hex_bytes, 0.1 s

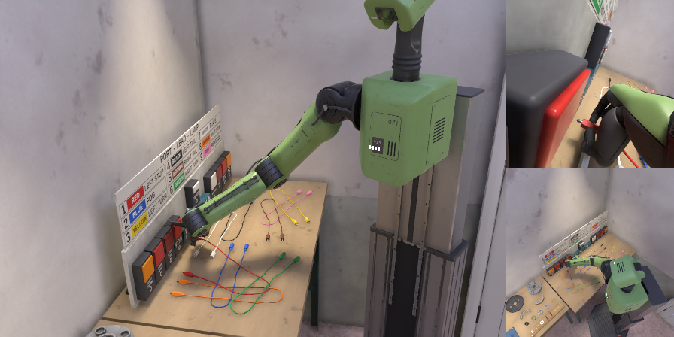R -235 841 1376, -21 94 26, 24 -20 95, 0, tips 18 37 105, 18 58 107, 6 45 63, -11 44 55. Base. Camera 877, -2 39 92, 100 4 0

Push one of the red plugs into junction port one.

820803807800800800FFF800800800800800800800800800800800800800800800
